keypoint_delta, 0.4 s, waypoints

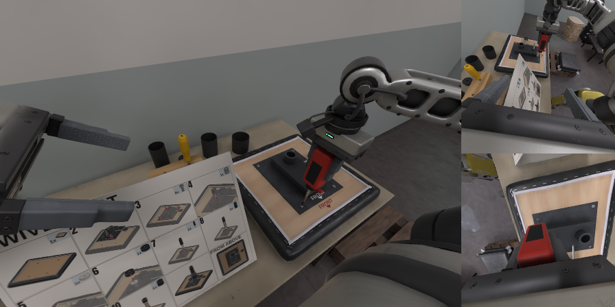R 214 313 299, -1 100 0, -53 -1 85, 42. L -134 158 148, 74 58 34, 42 0 -91, 110. Base. Head -29 41. Camera 1264, 0 66 75, 100 0 0

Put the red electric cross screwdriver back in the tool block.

R497480502496499508506500490 L500500501 B500500500 E499500
